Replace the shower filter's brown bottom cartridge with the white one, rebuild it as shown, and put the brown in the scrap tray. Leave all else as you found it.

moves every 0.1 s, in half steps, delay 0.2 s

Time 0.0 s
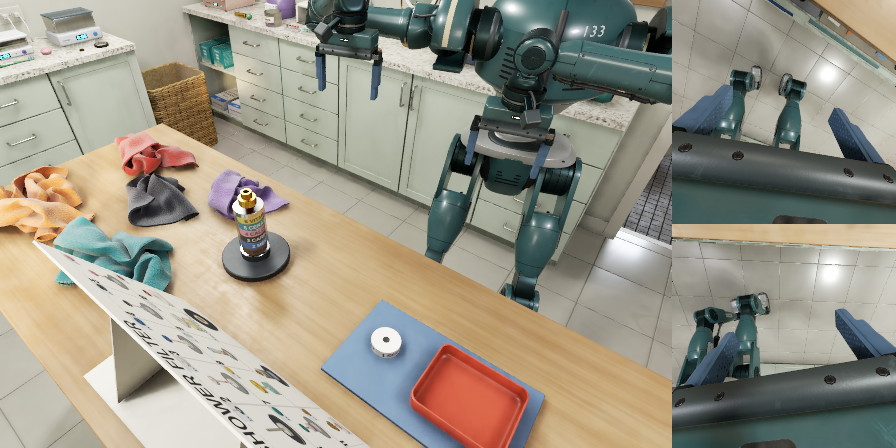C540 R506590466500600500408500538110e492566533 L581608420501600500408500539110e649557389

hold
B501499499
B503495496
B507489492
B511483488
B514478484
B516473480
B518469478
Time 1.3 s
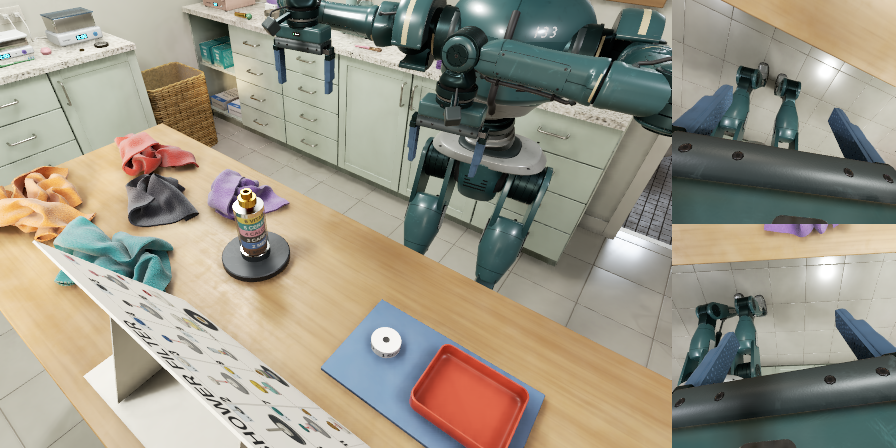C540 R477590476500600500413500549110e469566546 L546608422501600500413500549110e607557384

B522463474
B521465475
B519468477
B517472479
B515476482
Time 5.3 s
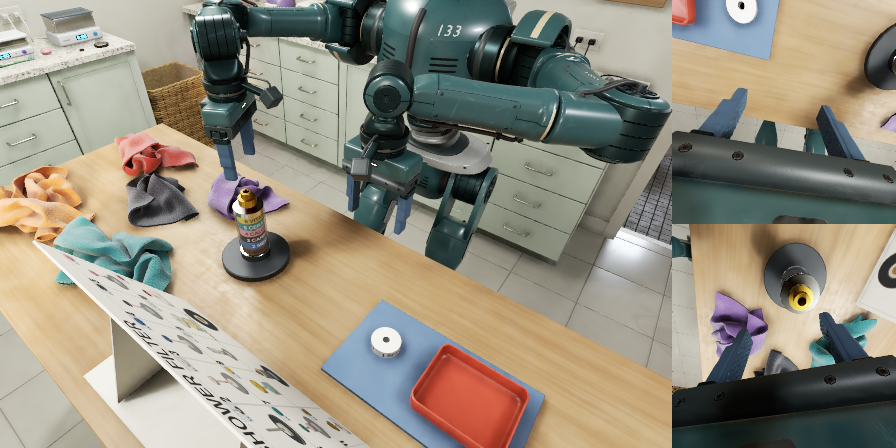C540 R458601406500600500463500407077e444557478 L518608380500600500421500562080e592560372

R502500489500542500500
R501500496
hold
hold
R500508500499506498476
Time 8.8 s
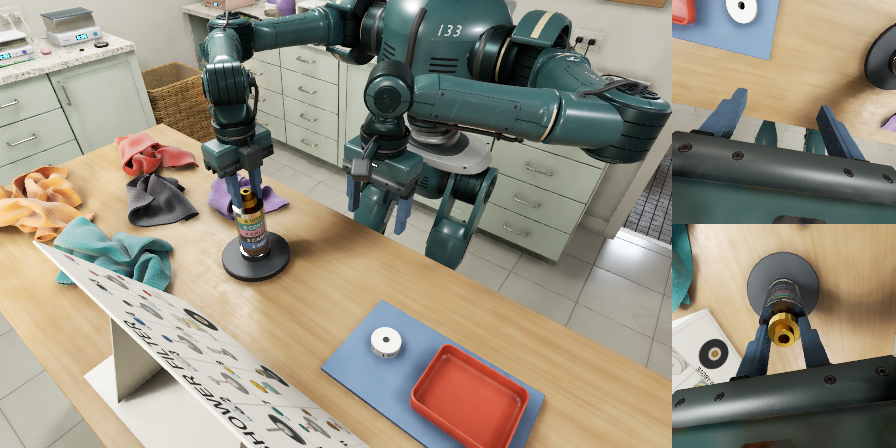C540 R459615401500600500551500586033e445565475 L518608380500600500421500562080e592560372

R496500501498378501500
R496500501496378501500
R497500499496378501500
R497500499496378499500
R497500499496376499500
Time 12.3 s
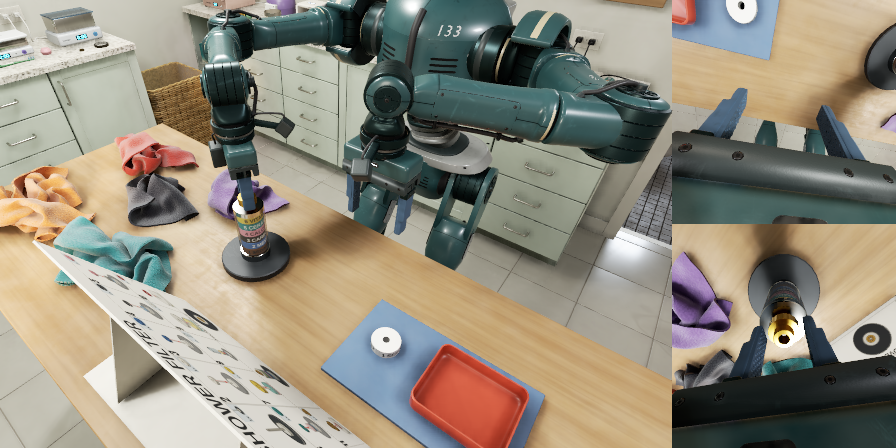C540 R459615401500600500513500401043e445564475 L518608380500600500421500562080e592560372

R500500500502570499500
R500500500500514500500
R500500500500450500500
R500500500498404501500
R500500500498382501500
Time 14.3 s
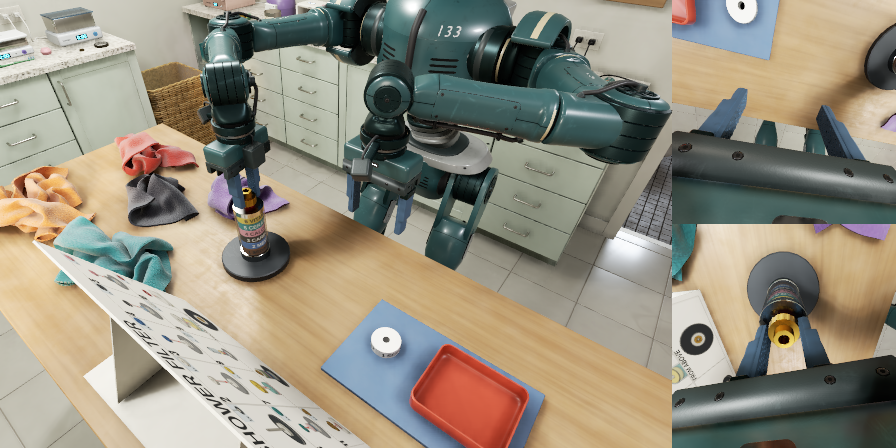C540 R459614401500600500529500596033e445565475 L518609380500600500421500562080e592560372

R498500501498378501500
R498500501496380499500
R498500501496378499500
R497500499496378499500e498494501
R497500499497378499500
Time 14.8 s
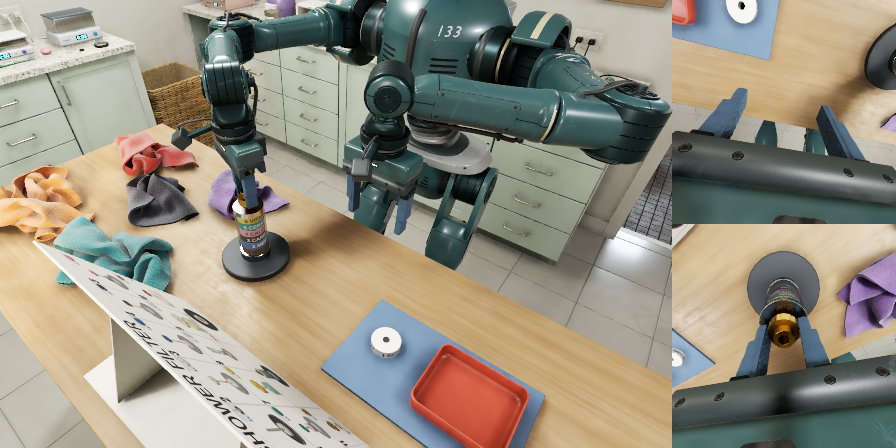C540 R459614401500600501428499569033e445565475 L518609380500600500421500562080e592560372

R497500499497384499500
R498500501497426499500
R498500501497472499500
hold
R498500501499500498500
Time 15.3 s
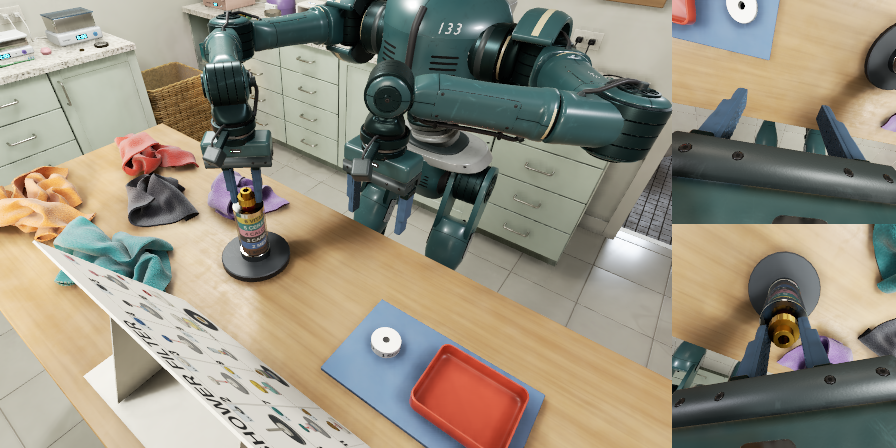C540 R459614401499600501401499489033e445565475 L518609380500600500421500562080e592559372

hold
hold
R498500501499550498510
R498500501499600498500
R500500500501624497500
R502500499502624499500
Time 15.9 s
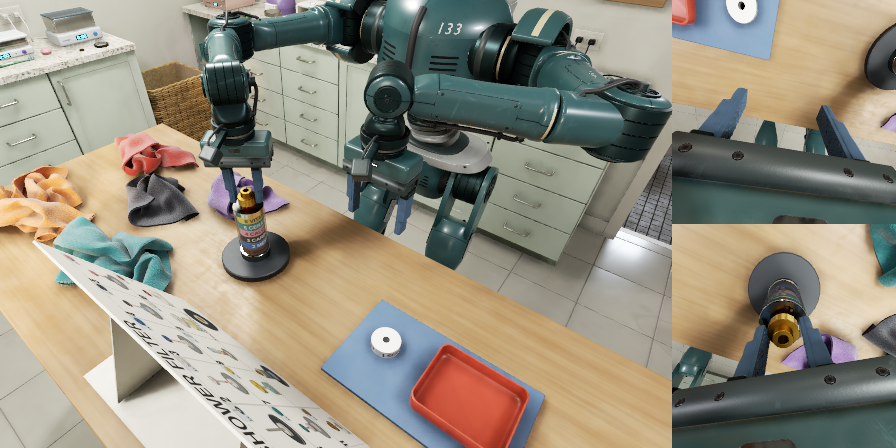C540 R459614402500600500402500522043e445565475 L518608380500600500421500562080e592559372

R501500497502622499500
R499498498502624499500
R500498500502624499500
R500500500503624501500
R500500500503624501500
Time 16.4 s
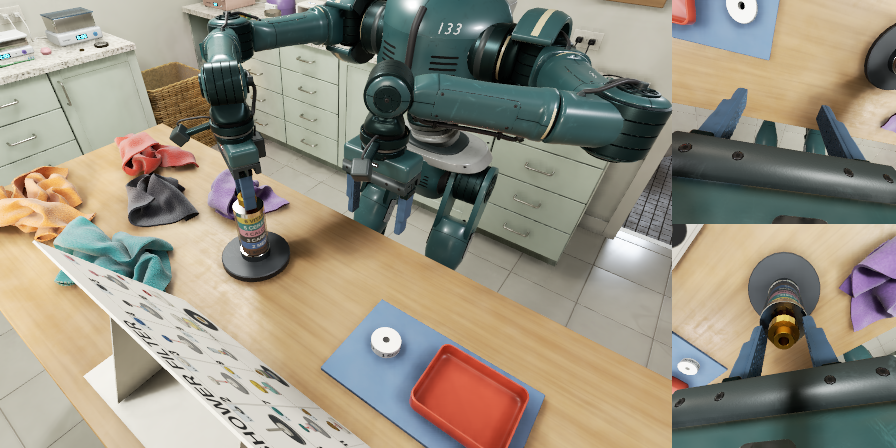C540 R459614401500600500477500597043e445565475 L518608380500600500421500562080e592559372

R500500500502622499500
R500500500500622500500
R500500500502624499500
R500500500502622499500
R500500500503624501500e501490502
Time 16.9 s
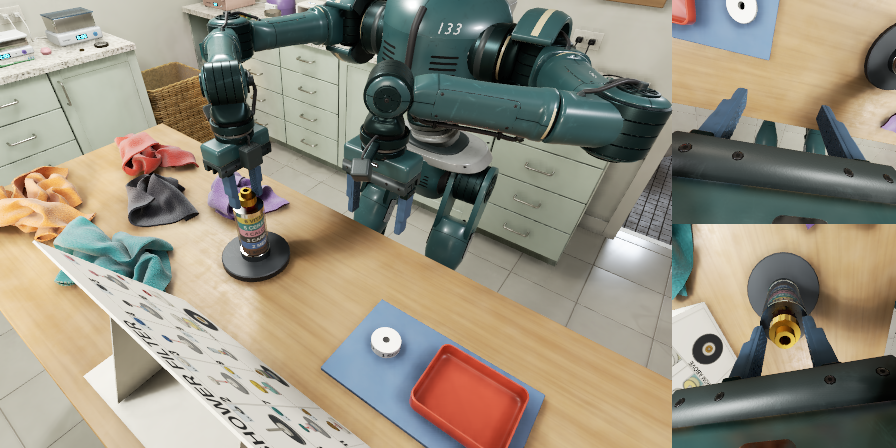C540 R459614401500600500577500563043e445565475 L518608380500600500421500562080e592559372

R500500500503622501500
R500500500502624499500
R500500500502624499500
R501500502502622499500
R500500500503624501500
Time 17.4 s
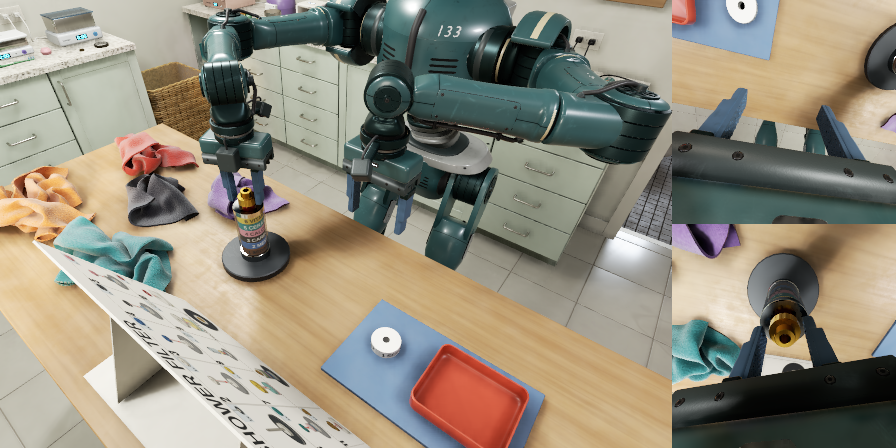C540 R459614401500600500591500459043e445564475 L518608380500600500421500562080e592560372

R500500500503622501500
R500500500502624499500
R500500500502624499500
R500500500502624499500
R502500499502614499484
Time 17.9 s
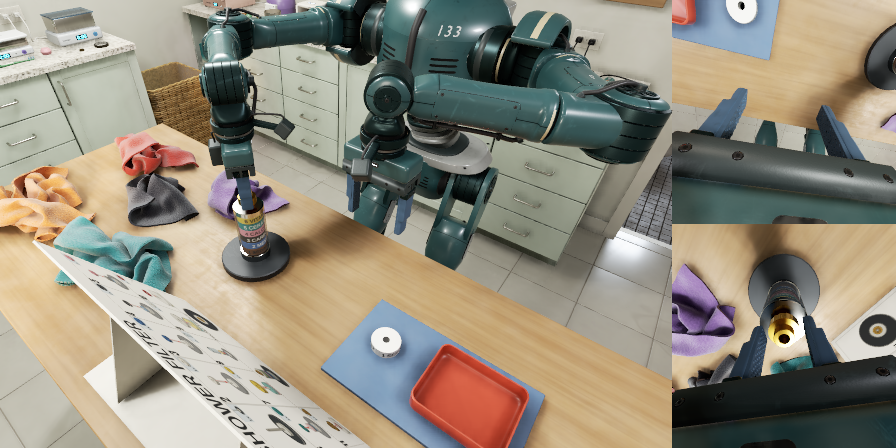C540 R459614401500600500502500400043e445563475 L518608380500600500421500562080e592560372

R500500500502570499500
R500500500500514500500
R500500500500450500500
R500500500498404501500
R500500500498382501500
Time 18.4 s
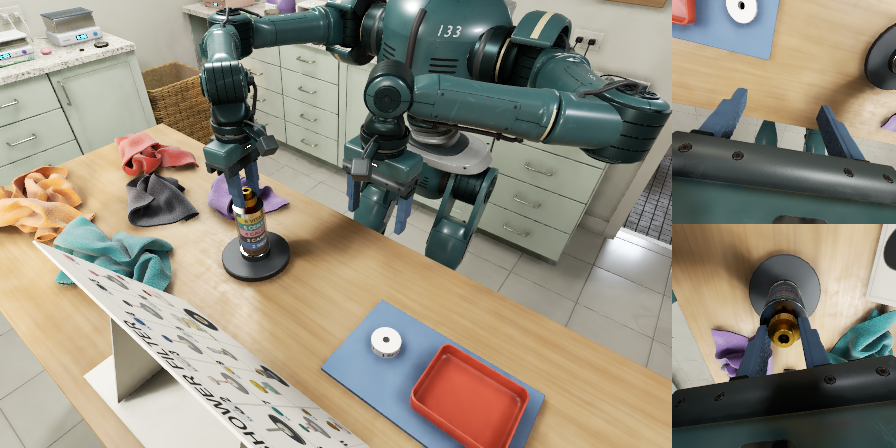C540 R459614401500600500465500406033e445563475 L518609380500600500421500562080e592560372

R500500500498378501490
R500500500498376501500
R500500500497376499500
R500500500497376499500
R500500500496376499500
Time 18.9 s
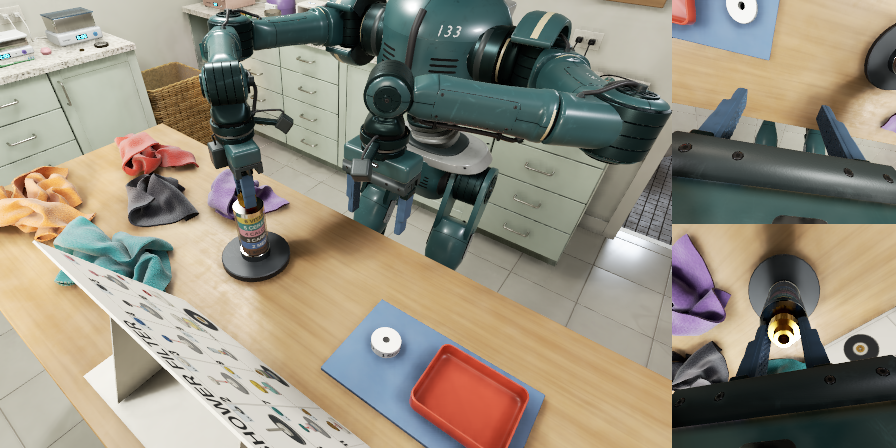C540 R459614401500600501567501425033e445564475 L518609380500600500421500562080e592560372

R498500501495378498500
R498500501497378497500
R498500501497378499500
R498500501497378499500
R498500501497376499500
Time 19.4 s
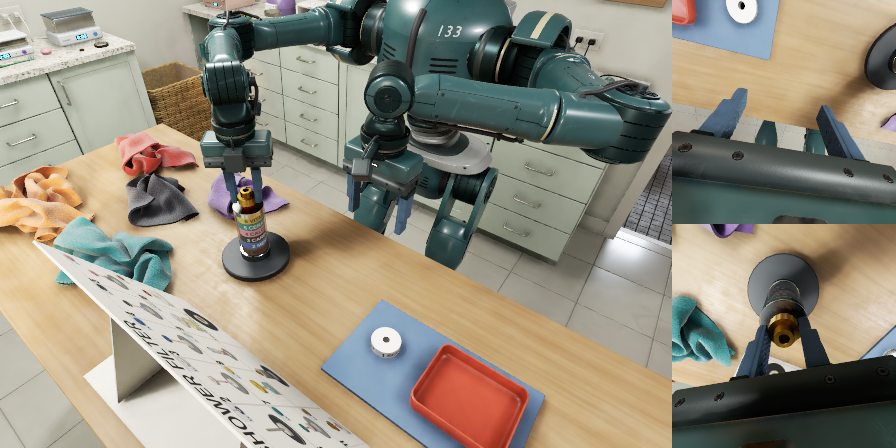C540 R459614401499600500596501526033e445564475 L518608380500600500421500562080e592560372

R498500501497378499500
R498500501499378498500
R498500501497378499500
R498500501497378499500e498494505
R498500501497378499500
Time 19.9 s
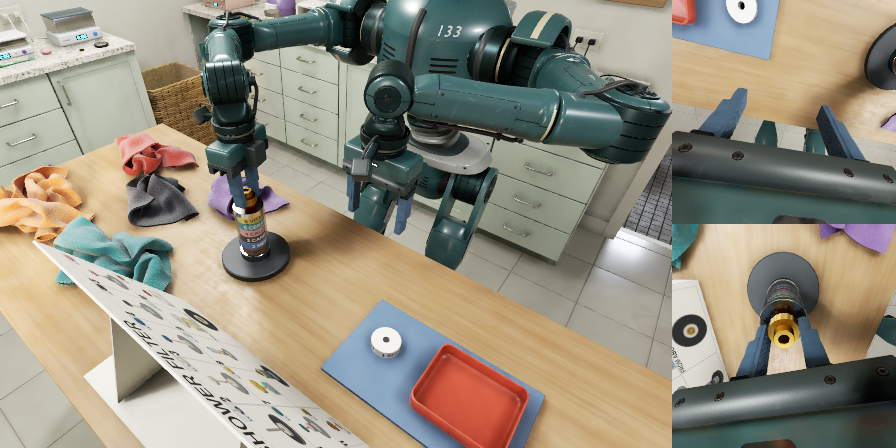C540 R459614401500600500530500595033e445565475 L518608380500600500421500562080e592560372

R498500501498378501500
R498500501497378499500
R497500499496378499500
R497500499496376499500
R497500499496378499500
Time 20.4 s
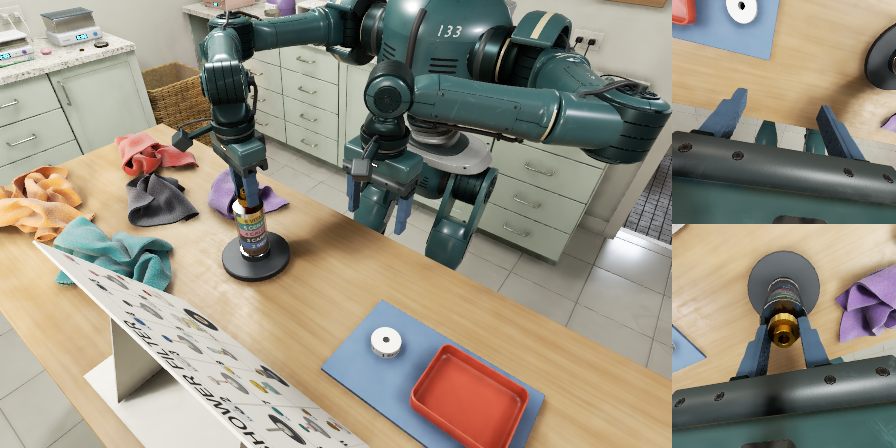C540 R459614401500600501421499561033e445565475 L518608380500600500421500562080e592560372

R497500499497386499500
R497500499497426499500
hold
hold
hold
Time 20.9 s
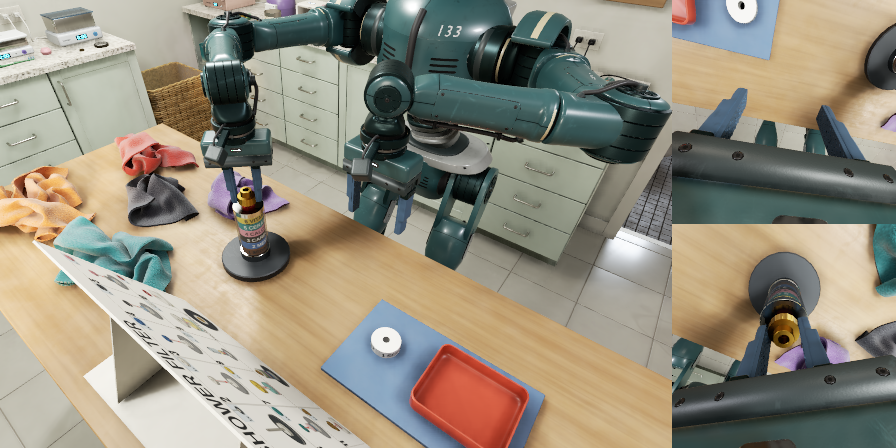C540 R459614401499600501401499488033e445565475 L518608380500600500421500562080e592560372

R497500499499550498510
R497500499499600498500
R500500500501624497500
R503500501502624499500
R502500499502622499500
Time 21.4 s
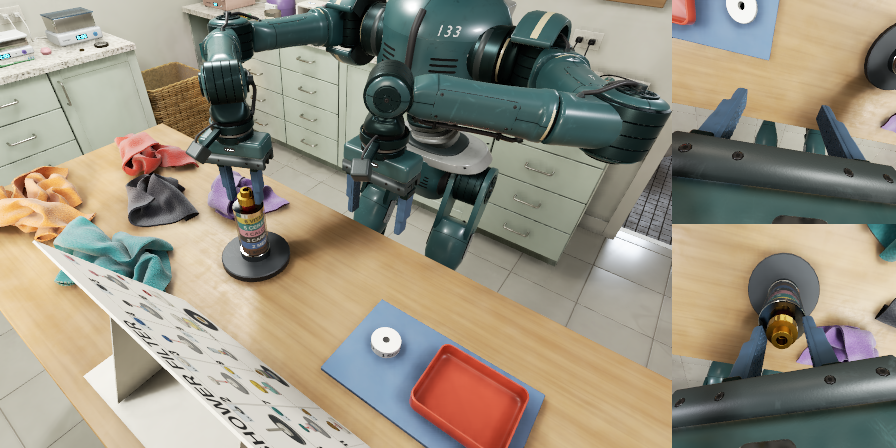C540 R459614401500600500410500544043e445565475 L518609380500600500421500562080e592560372

R502500499503622501500
R500500500502622499500
R500500500502622499500
R500500500502624499500
R500500500503624501500
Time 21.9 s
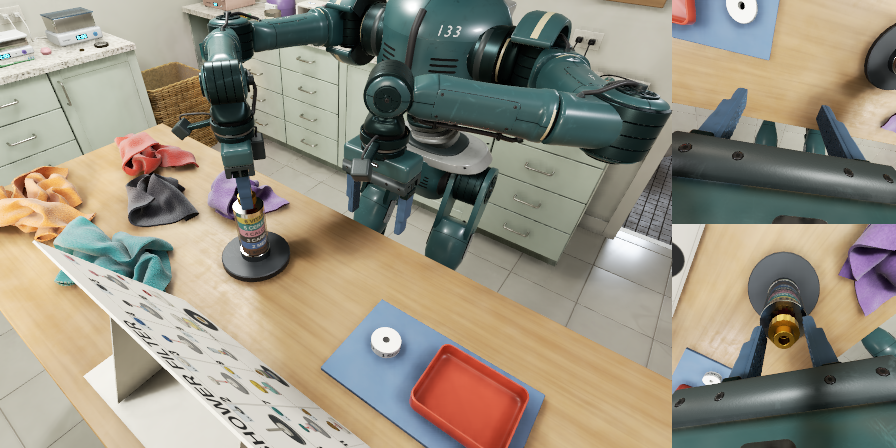C540 R459614401500600500499500600043e445565475 L518608380500600500421500562080e592560372

R500500500503624501500
R500500500503622501500
R500500500500622500500
R500500500500624500500e498494501
R500500500502624499500
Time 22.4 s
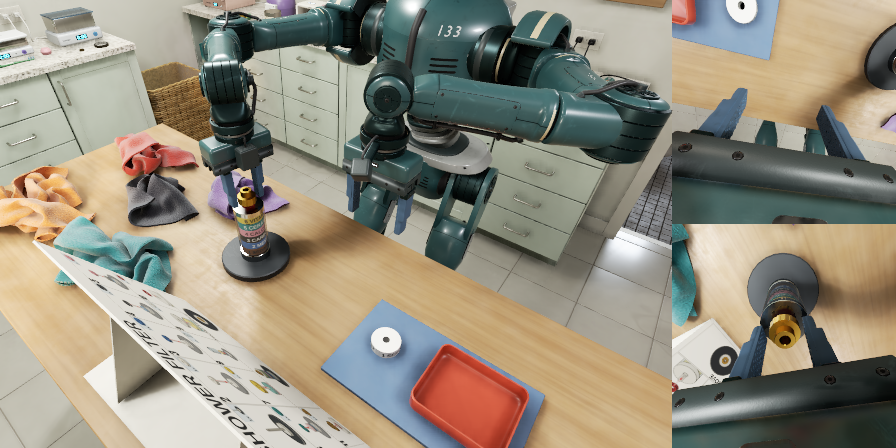C540 R459614401500600500589500545043e445565475 L518609380500600500421500562080e592560372

R500500500502622499500
R500502500503624501500
R500500500503624501500
R500500500502624499500
R500500500502622499500
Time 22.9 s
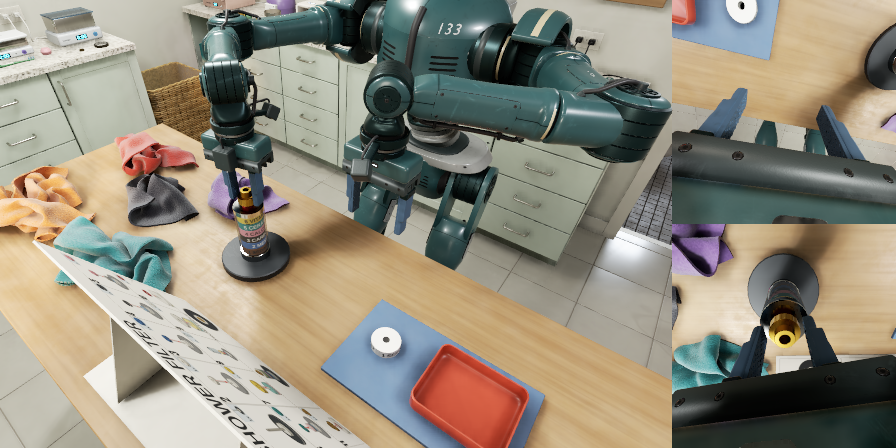C540 R459614401500600500579500439043e445564475 L518609380500600500421500562080e592560372

R500500500502624499500
R500500500502622499500
R500498500502624499500e501490497
R500500500503616501485
R500500500503568501500
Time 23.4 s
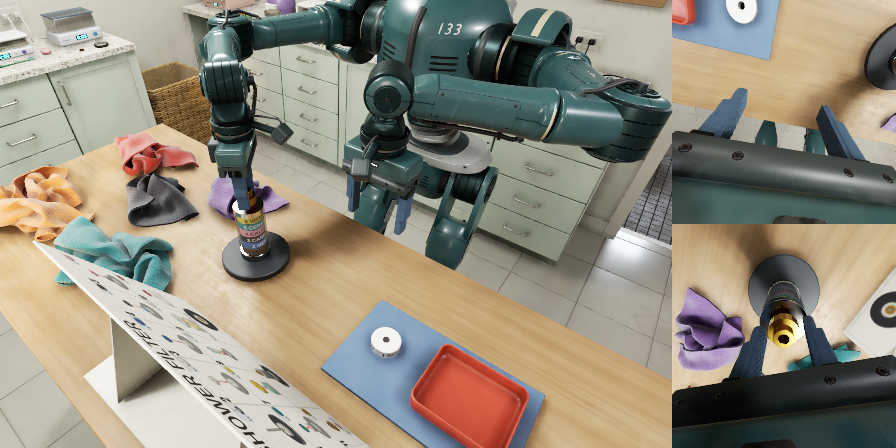C540 R459614401500600500480500402043e445563475 L518609380500600500421500562080e592560372

R500500500500512500500
R500500500497450499500
R500498500497404499500
R500498500498382501500
R500498500498378501490
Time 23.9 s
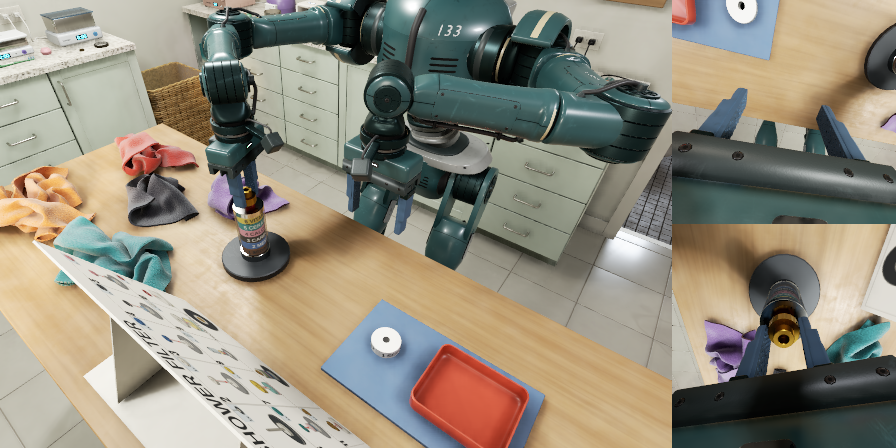C540 R459614401500600500474500403033e445563475 L518608380500600500421500562080e592560372

R500498500498378501500
R500500500498376501500
R500500500497378499500
R500500500497378499500
R498500501497376499500
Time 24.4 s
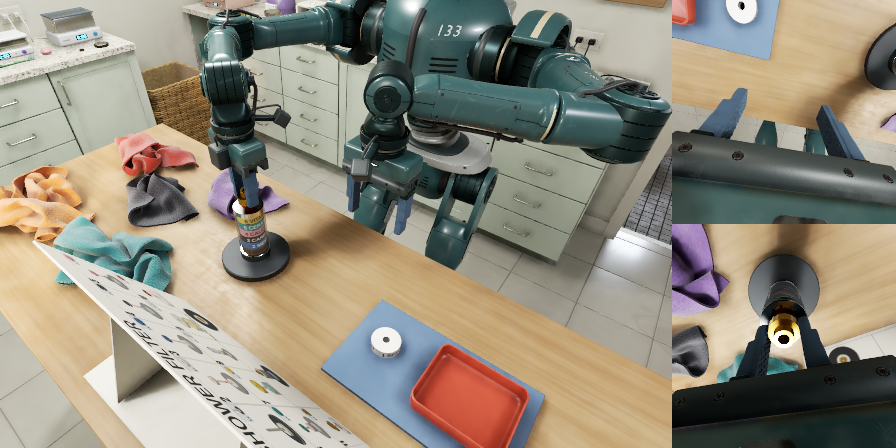C540 R459614401500600501581501442033e445564475 L518608380500600500421500562080e592560372

R498500501496376499500
R498500501497376499500
R498500501497378499500
R498500501497378499500
R498500501499378498500
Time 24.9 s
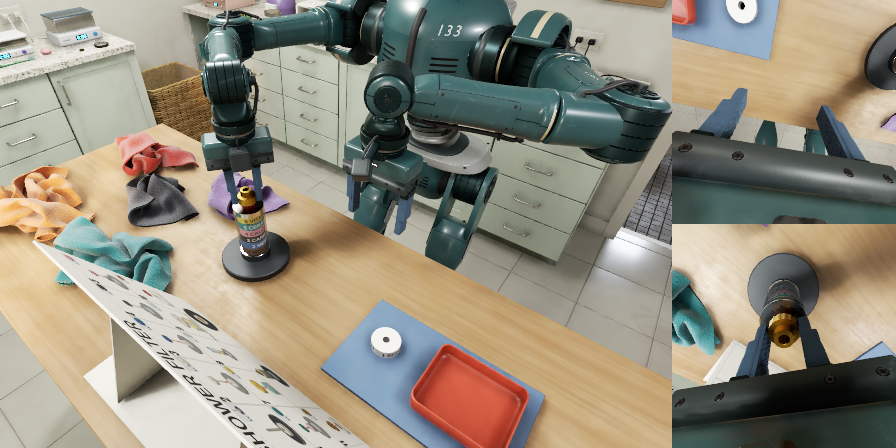C540 R459614401499600500588501548033e445564475 L518609380500600500421500562080e592560372

R498500501499376498500
R498498501497380499500
R498498501497380499500
R498498501497378499500
R498498501498376501500
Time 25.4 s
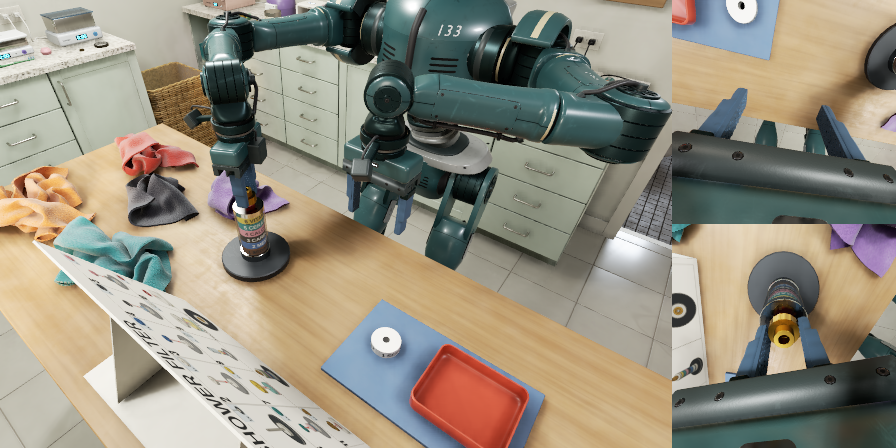C540 R459614401500600500498500600033e445565475 L518609380500600500421500562080e592560372

R498498501498376501500
R497498499496378499500
R497500499496378499500
R497498499496378499500
R497498499497386499500
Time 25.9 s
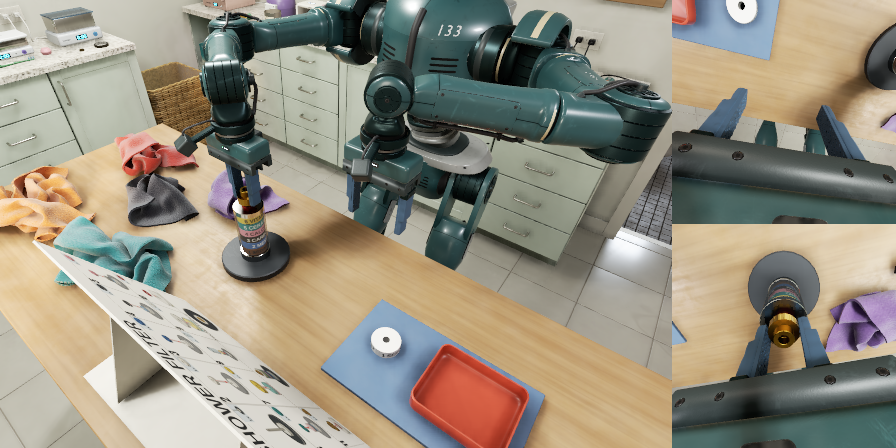C540 R459614401500600501409499542033e445565475 L518608380500600500421500562080e592560372

R497500499497428499500
R498500501497472499500
hold
R498500501499500498500
hold
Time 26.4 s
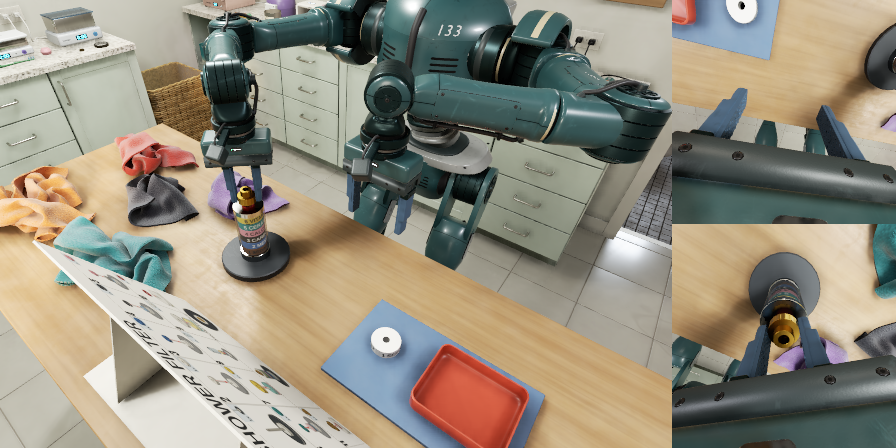C540 R459614401499600500401499488033e445565475 L518608380500600500421500562080e592560372

hold
R497500499499550498510
R497500499501600497500
R500500500501622497500e499492503
R503500501502624499500
R502498499502624499500
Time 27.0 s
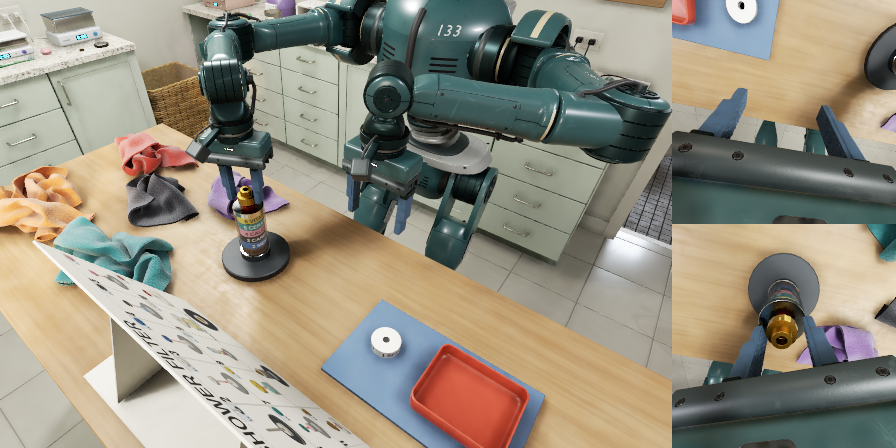C540 R459614401500600500410500543043e445565475 L518609380500600500421500562080e592560372

R500500500502624499500
R500500500502624499500
R500500500503622501500
R500500500503624501500
R500500500502622499500
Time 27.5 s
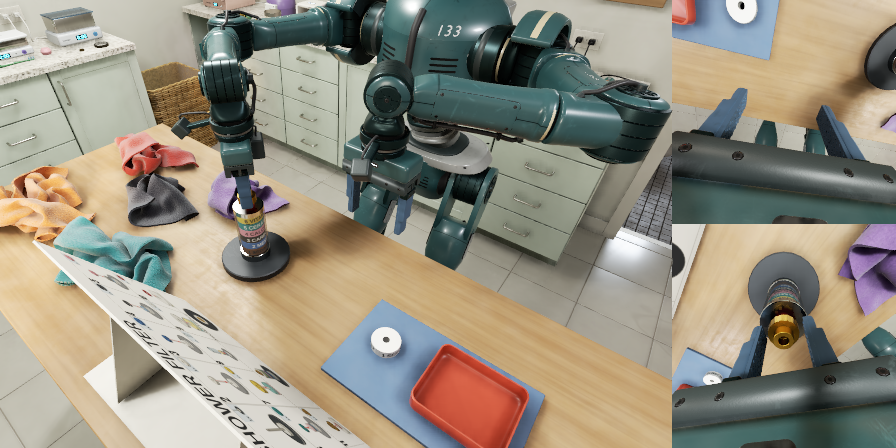C540 R459614401500600500499500600043e445564475 L518608380500600500421500562080e592560372

R500500500500624500500
R500500500502622499500
R500500500503624501500
R500500500503624501500
R500500500503624501500
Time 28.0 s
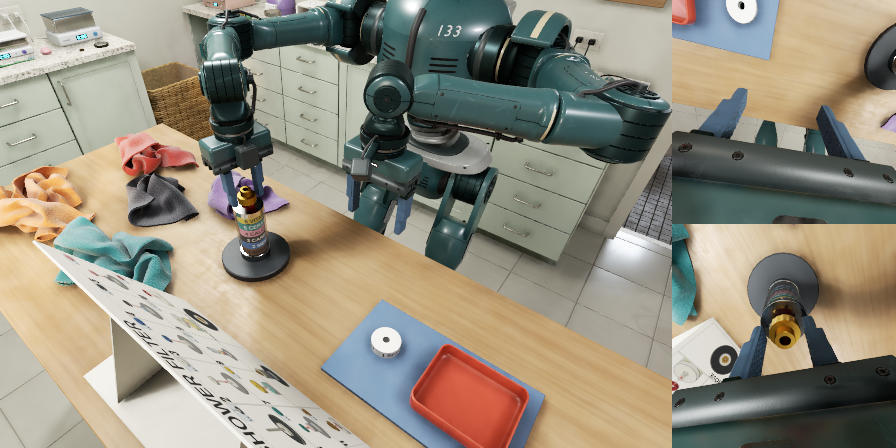C540 R459614401500600500589500545043e445564475 L518608380500600500421500562080e592560372

R500500500502624499500
R500500500502622499500
R500500500502624499500
R500500500503624501500
R500500500503624501500
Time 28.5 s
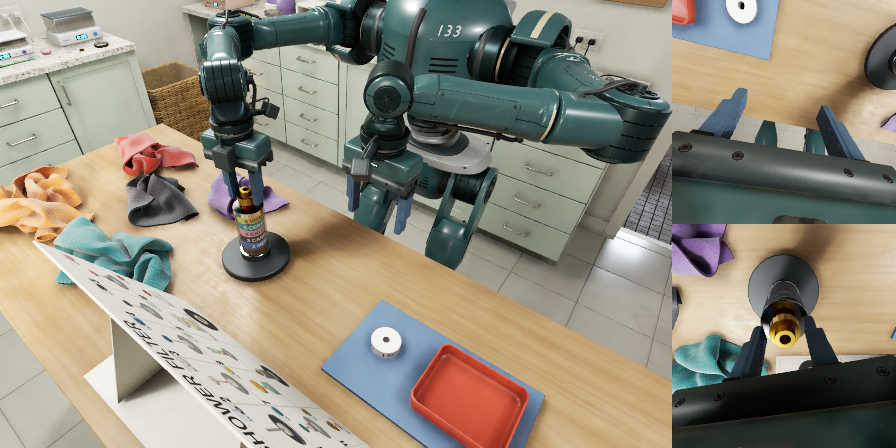C540 R459614401500600500579500439043e445564475 L518608380500600500421500562080e592560372

R500500500503624501500
R500500500502622499500
R500500500502622499500
R500500500503614501484
R500500500503572501500
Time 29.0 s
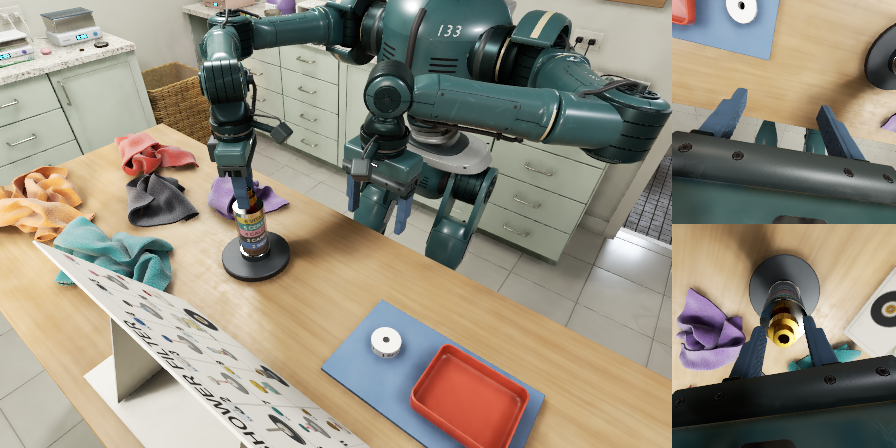C540 R459614401500600500481500402043e445564475 L518608380500600500421500562080e592560372

R500500500500514500500
R500500500498450501500
R500500500498404501500
R500500500498382501500
R500500500497376499490
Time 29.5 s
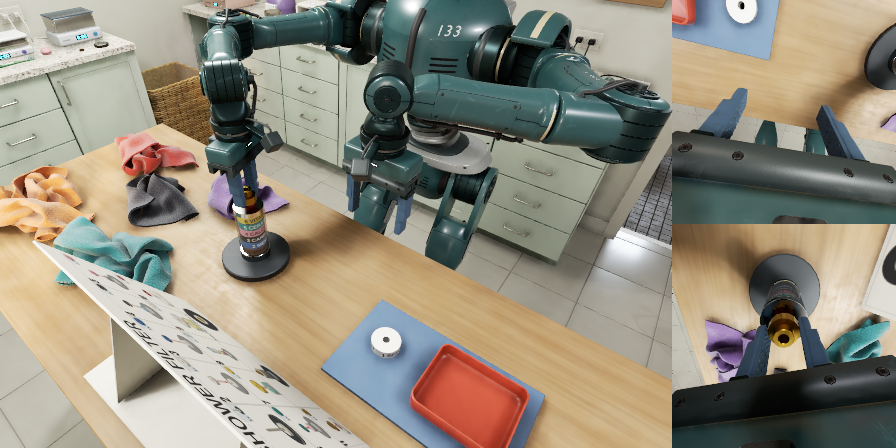C540 R459614401500600500484500401033e445564475 L518609380500600500421500562080e592560372

R500500500497376499500
R500500500498378501500
R501500502498376501500
R501500502497378499500
R501500502497376499500
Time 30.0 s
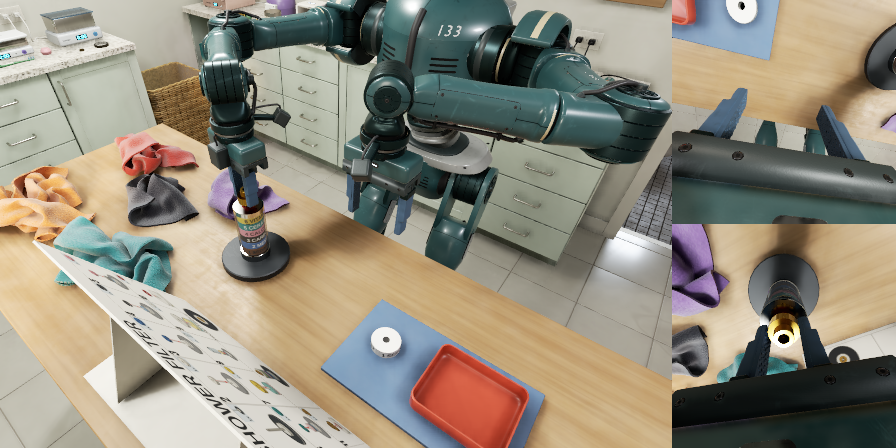C540 R459614401499600500581501442033e445564475 L518609380500600500421500562080e592560372

R499500503497378499500
R499500503497378497500
R499500503497378499500
R499500503499378498500
R497500503499376498500
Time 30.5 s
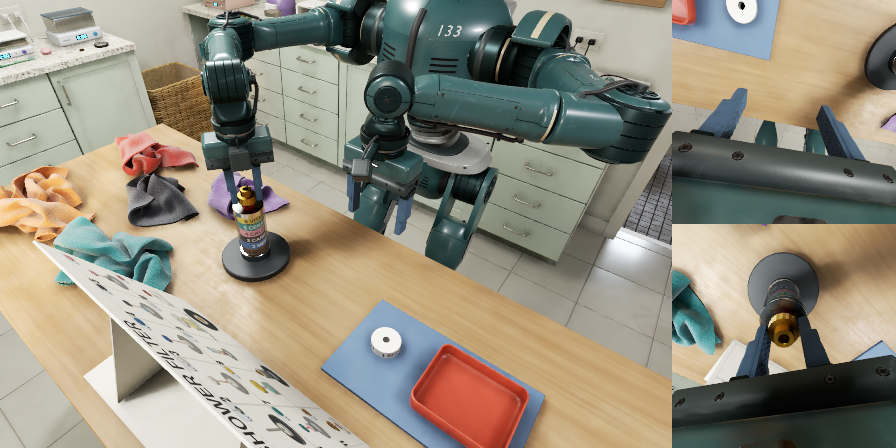C540 R459613401499600500588501547033e445565475 L518609380500600500421500562080e592560372

R496500501499378498500
R496498501499380498500e499492504
R496498501498378501500
R496498501498378501500
R496498501498378501500
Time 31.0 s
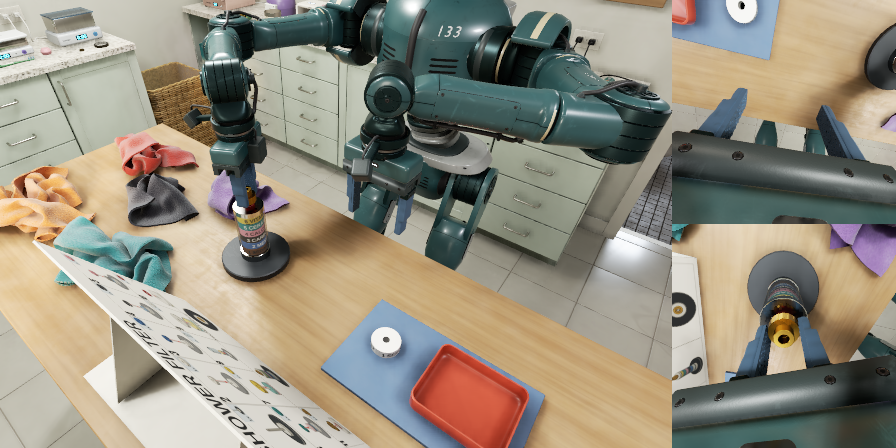C540 R459613401500600500508500600033e445564475 L518609380500600500421500562080e592560372

R497498499497378499500
R497496499497378499500
R497496499498378501500
R497496499496378501500
R497496499496386501500
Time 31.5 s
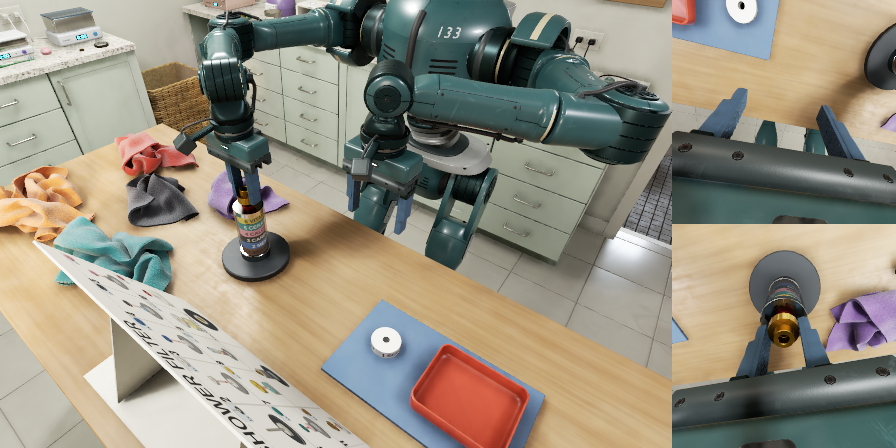C540 R459613401501600500409500542033e445565475 L518608380500600500421500562080e592560372

R500496500498426501500
R500498500
R500498500500496500500
hold
hold
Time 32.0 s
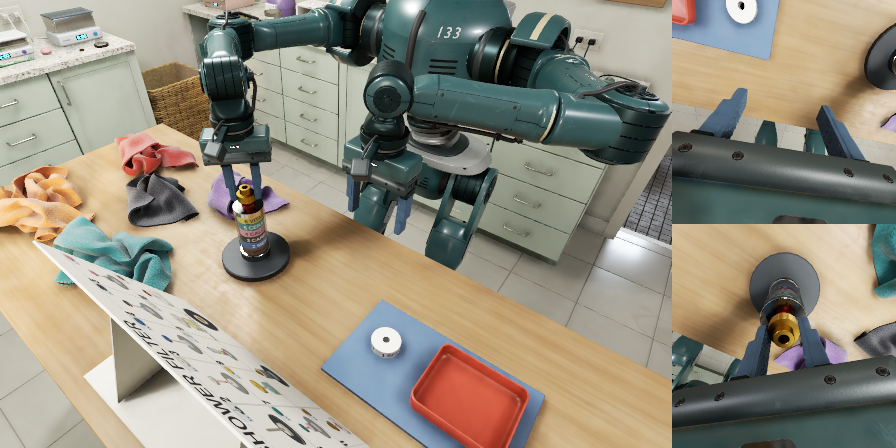C540 R459612401500600500401500488033e445565475 L518609380500600500421500562080e592560372

R500486500
R501474502e500496500
R507468508
R516478520500504500500
R532496541500524500500
R549514563502550499500
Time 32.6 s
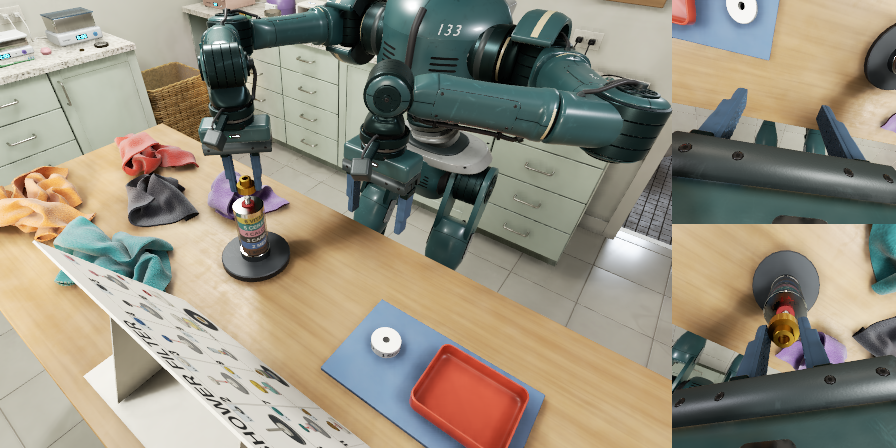C540 R460607403500600500401500490033e444563476 L518609380500600500421500562080e592560372

R562532582502570499500
R569542590502582499500
R564558581502578499500
R549574565504566499500
R533596543504540499500
